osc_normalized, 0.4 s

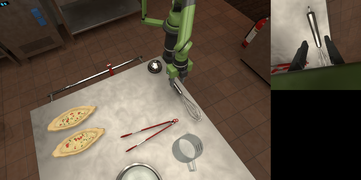R 455 98 949, 10 10 -99, -67 74 0, 48. Camera 899 68 1628, -44 -21 -87, -32 94 -6

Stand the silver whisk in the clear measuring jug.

[0.038, 0.011, -0.206, 0.000, 0.002, 0.040, 0.08]
